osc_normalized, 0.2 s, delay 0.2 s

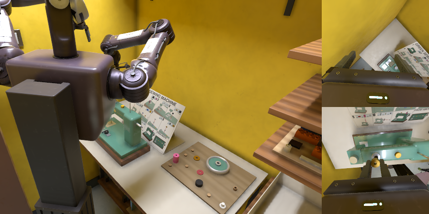R 445 -27 302, -1 0 -100, -65 -76 0, 25. L 601 215 553, 39 -1 -92, -1 -100 1, 110. Base. Camera -601 -372 822, 87 7 -48, 11 -99 6

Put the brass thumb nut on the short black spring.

[-0.002, -0.012, -0.005, 0.000, 0.000, 0.000, 1.00, 0.000, 0.000, 0.000, 0.000, 0.000, 0.000, -1.00, 0.000, 0.000, 0.000]
